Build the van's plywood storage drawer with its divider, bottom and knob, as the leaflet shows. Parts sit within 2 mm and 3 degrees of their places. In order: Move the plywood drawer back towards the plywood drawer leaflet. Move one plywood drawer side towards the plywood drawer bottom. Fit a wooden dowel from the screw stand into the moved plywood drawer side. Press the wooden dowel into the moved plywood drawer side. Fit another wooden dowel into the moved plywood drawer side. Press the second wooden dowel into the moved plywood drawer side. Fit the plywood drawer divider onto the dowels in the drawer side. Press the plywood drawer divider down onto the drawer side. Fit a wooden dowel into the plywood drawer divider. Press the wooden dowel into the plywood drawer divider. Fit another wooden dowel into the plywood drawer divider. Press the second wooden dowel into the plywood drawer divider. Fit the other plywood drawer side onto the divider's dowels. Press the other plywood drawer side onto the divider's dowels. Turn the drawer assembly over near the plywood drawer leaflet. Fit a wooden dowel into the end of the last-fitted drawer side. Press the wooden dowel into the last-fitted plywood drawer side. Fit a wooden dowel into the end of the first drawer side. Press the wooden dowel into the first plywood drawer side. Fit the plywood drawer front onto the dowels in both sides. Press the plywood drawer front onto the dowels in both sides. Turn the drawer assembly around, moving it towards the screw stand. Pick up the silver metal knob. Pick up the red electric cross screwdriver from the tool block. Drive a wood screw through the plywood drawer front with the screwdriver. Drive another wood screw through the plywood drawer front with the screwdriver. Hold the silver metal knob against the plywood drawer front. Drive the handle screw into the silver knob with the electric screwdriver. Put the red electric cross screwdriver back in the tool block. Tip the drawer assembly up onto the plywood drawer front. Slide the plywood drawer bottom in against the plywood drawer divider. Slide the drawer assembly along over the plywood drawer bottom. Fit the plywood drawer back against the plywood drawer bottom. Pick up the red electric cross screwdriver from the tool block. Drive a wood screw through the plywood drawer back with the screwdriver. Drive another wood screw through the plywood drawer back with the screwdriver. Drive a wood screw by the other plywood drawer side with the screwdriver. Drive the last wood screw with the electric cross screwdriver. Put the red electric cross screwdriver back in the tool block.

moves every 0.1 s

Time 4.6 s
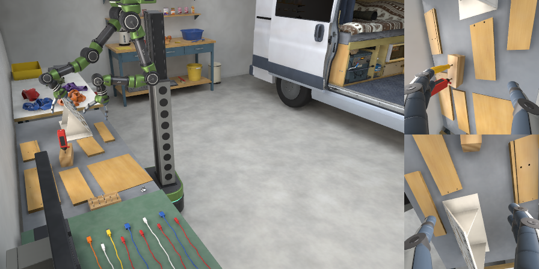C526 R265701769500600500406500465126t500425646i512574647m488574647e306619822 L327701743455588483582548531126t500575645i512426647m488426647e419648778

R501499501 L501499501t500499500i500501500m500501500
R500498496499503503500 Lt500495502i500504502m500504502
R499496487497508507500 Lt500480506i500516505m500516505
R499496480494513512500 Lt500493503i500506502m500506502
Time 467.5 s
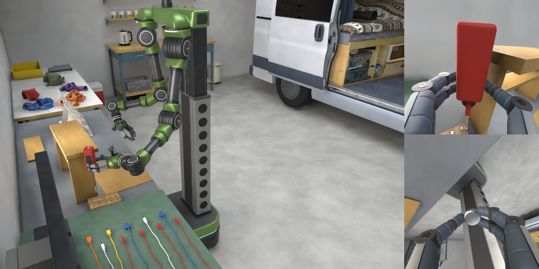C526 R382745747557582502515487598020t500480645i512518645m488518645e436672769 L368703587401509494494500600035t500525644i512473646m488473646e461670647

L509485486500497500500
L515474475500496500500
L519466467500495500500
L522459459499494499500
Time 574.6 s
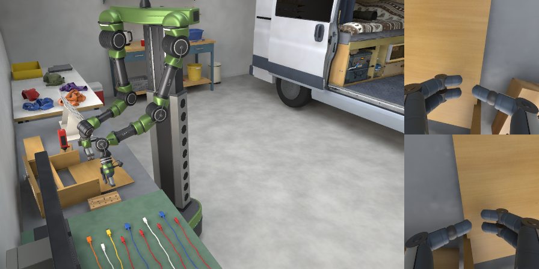C526 R325754690507599488557486419014t500492622i512523631m488523631e381673748 L376753617491599511556514418015t500509622i512477630m488477630e441667667

R501482501t500488506 L501465500t500511505
Rt500485508 L501470500t500514507
Rt500487506 L501481500t500512506
L501490500
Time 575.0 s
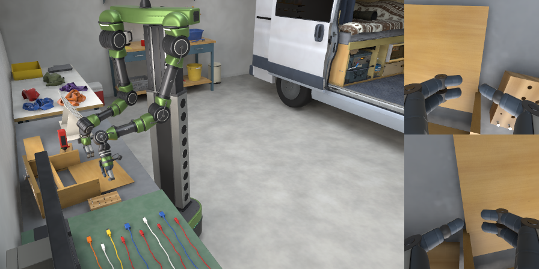C526 R325751690507599488557486419027t500479629i512523631m488523631e382672749 L376744617491599511556514418027t500521628i512477630m488477630e443668669

Lt500503501
R501499501
L501499501
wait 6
L502499500
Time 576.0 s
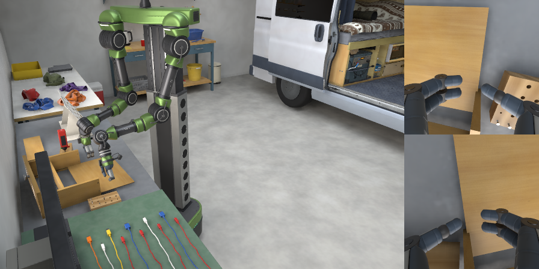C526 R325751690507599488557486419029t500476629i512523631m488523631e382672749 L376743617491599511556514418030t500524629i512477630m488477630e444669669

hold
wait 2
Li500500501m500500501
Lt500507506i500494506m500494506
Lt500523515i500479515m500479515
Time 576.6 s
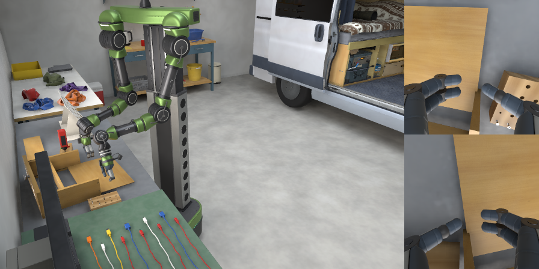C526 R325751690507599488557486419029t500476629i512523631m488523631e382672749 L376743617491599511556514418037t500528633i512474634m488473634e444669669

Lt500540516i500461516m500461516
Lt500539510i500457509m500457509
Lm500471502
Lt500515499m500486499
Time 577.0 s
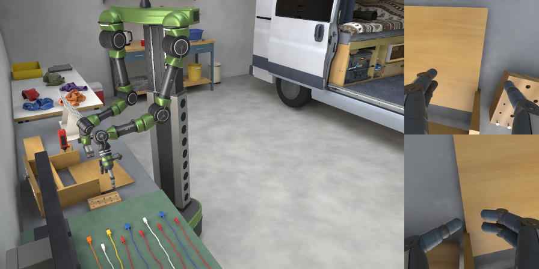C526 R325751690507599488557486419029t500476629i512523631m488523631e382672749 L376743617491599511556514418125t500570647i512428647m488428647e444669669

Lt500507499i500496499m500496499
hold
Li500499500
Rt500493507i500506506m500506506
Rt500477516i500522515m500522515
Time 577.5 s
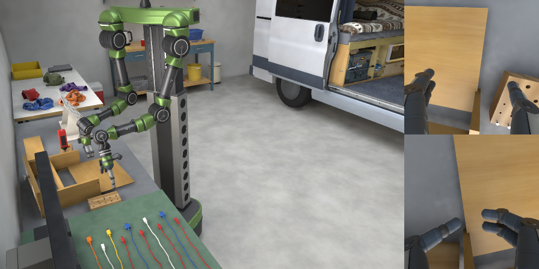C526 R325751690507599488557486419037t500472633i512526635m488526634e382672749 L376743617491599511556514418126t500575646i512426647m488426647e444669669

Rt500460516i500539516m500539516
Rt500461509i500543509m500543509
hold
Rt500485498i500514498
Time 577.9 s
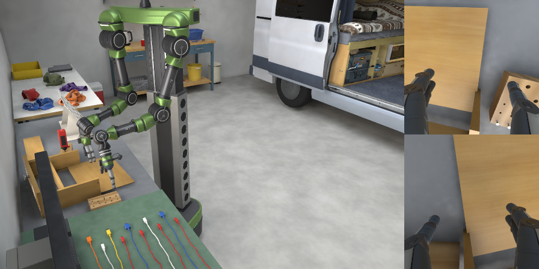C526 R325751690507599488557486419125t500430646i512572647m488572647e382672749 L376743617491599511556514418126t500575646i512426647m488426647e444669669

Rt500493499m500504499
hold
R501498500500499500500t500504500i500496500m500496500 L500500502499501500500t500495500i500504500m500504500
R505489500500496500500t500512500i500488500m500488500 L500500508498505500500t500488500i500512500m500512500
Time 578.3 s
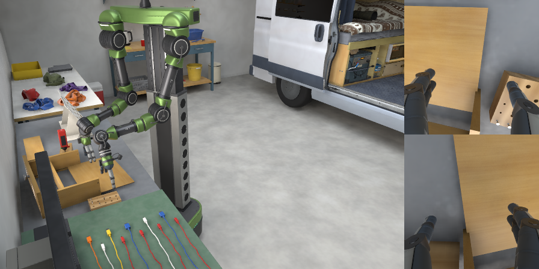C526 R325750690507599488557486419126t500426646i512573647m488572647e382672749 L376743617491599511556514418126t500574646i512427647m488427647e444669669

R509478499500492501500t500512500i500488500m500488500 L500501515496512501500i500512500m500512500
R514463496500486502500t500511500i500489500m500489500 L501501525494520501500t500490499i500511499m500511499
R516451491501481502500t500511500i500489500m500489500 L501501533492526501500t500490500i500511500m500511500
R514447485501475503500t500511500i500489500m500489500 L501502538491530502500t500489500i500511500m500512500
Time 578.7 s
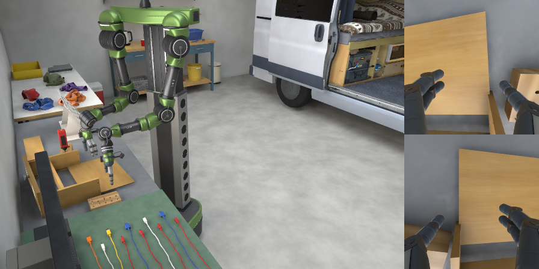C526 R330737688507599490571488430095t500443646i512556647m488555647e384672754 L376744626493600505533508406097t500558646i512444647m488444647e450671675

R509450478501470503500t500511500i500489500m500489500 L500502539491532502500t500489500i500512500m500512500
R502457473501467503500t500511500i500489500m500489500 L500503539490533502500t500489500i500511500m500512500
R496464468501467503500t500511500i500489500m500489500 L500503539490533502500t500489500i500512500m500512500
R491471465501467504500t500500499i500500499m500500499 L500503540490533502500t500489500i500505500m500505500
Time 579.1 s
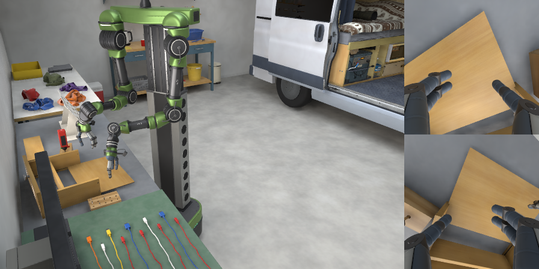C526 R330722678506600494593492463069t500456646i512543647m488543647e381672753 L375745639491600496494496400069t500545646i512458647m488459647e461673682

R487477464500467504500t500513498i500490499m500490499 L500502540491532502500t500496500i500505500m500505500
R483483462500467504500t500503500i500497500m500497500 L500502541491532502500t500500499i500501500m500501500
R478490460500467504500t500504500i500495500m500495500 L501502541491532502500t500492498i500508499m500508499
R473497457501467504500m500499500 L501503540491533502500t500497500i500502500m500502500
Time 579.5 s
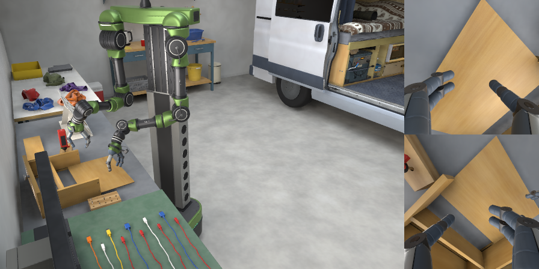C526 R323717664504600497600496503061t500461645i512539646m488539647e376673745 L375746653487599489456484412058t500538645i512463646m488463646e472674685

R469504455501467504500 L501503539491533502500t500488499i500509499m500509499
R464512452500468503500 L501503538491531502500t500502500i500499500m500498500
R460519451500469503500 L500502535492529502500t500503500
R460525456500474503500 L500502528494523502500
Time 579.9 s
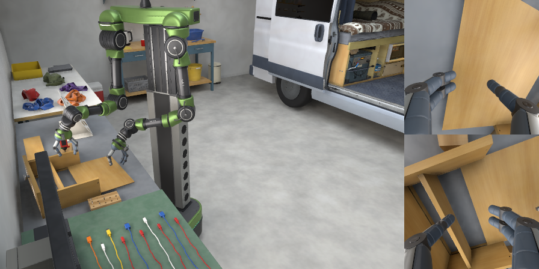C526 R310722647501600500591499541060t500461645i512538646m488538646e370673731 L375747666480597484427475436057t500538645i512463646m488464646e481673684

R463527463499479503500 L501501520496517501500
R472524473499486502500 L501501512498509501500
R480518482499491502500
R489510491499495501500 L501500502
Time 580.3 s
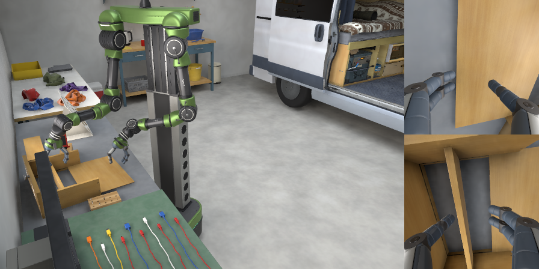C526 R300730638499600500583501556060t500461645i512538646m488538646e363672721 L375747670477596484421472445059t500539645i512463646m488462646e484673684

hold
R500501499
hold
hold
hold
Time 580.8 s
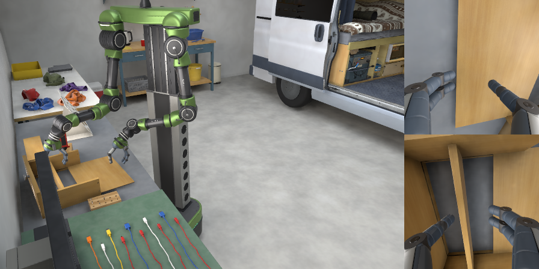C526 R300730637499600499582502557060t500461645i512538646m488538646e362671720 L375747670477596484421472445059t500539645i512463646m488462646e484673684

hold
hold
hold
R501499502
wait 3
R498507498 L502509502499500501500
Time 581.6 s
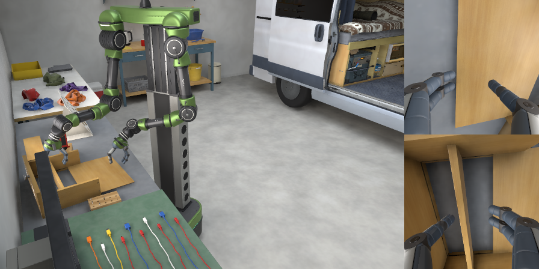C526 R300730637499600499582502557060t500461645i512538646m488538646e362671720 L375747670477596484421472445059t500539645i512463646m488462646e484673684

R496515496 L502518503
R497520496 L501523502499500501500
R499522499 L499520500
R501520500 L497513498
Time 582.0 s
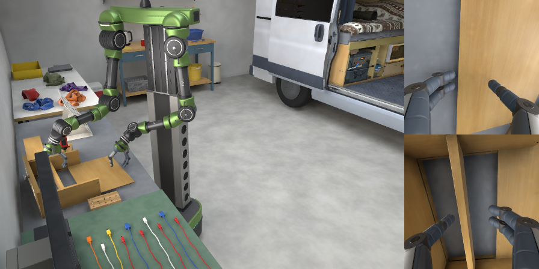C526 R299737636499600499582502557060t500461645i512538646m488538646e361671718 L375754670476596483421471445059t500539645i512463646m488462646e482673684

R502517502 L494506496
R504511503 L492502495
R505505504 L490500493
L485499490
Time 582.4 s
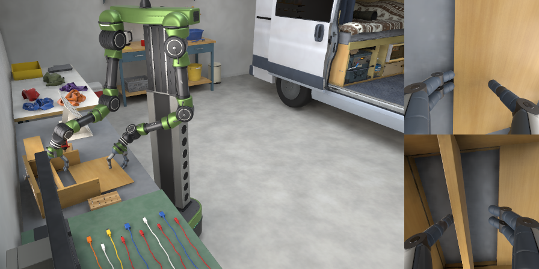C526 R300742637499600499582502557060t500461645i512538646m488538646e361671719 L373755669477596483421471445061t500539645i512461646m488461646e479673684

L481499487
L477499485m500503501
Rt500501500 L475499484i500506501m500507501
Rt500504500 L473500483i500511501m500511501
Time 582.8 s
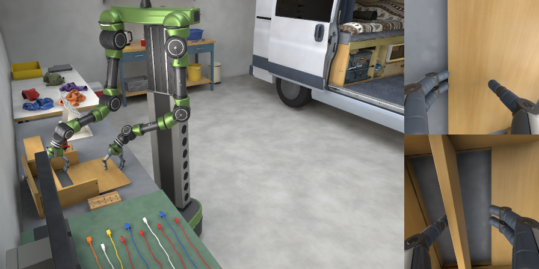C526 R300741637498600499582502557067t500454645i512538646m488538646e361671719 L367755664478596484421473445071t500539645i512451646m488450646e473674685

Rt500509500 L472500482i500516501m500516501
Rt500512500 L473500482i500519500m500519500
Rt500513500 L476500483i500514499m500514499
R504500503501500500500t500512499 L478499485i500509499m500510499
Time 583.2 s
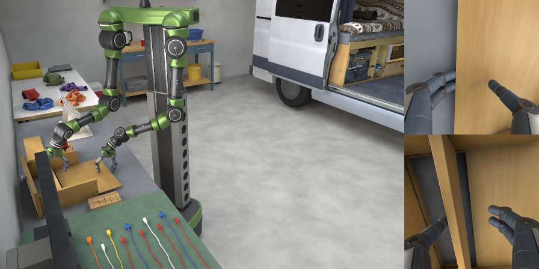C526 R299741636498600498582502557065t500456646i512538646m488538646e361671719 L357756658477596484421472445056t500539645i512465647m488465647e464673684

Rt500512499 L478498485m500505499
Rt500513499 L478498485i500502499
L478498485500501500500i500500499m500501500
Rt500512499 L479498485i500499500m500499500
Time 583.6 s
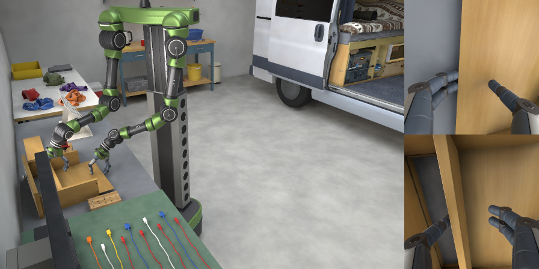C526 R299741636498600499582502557061t500460646i512538646m488538646e361671719 L349756653477596484421471446053t500539645i512468646m488468646e455672682

Rt500511499 L479498485i500497500m500498500
L479498485i500497500m500497500
R503500502 L479498485i500497500m500497500
L478498486i500497500m500498500
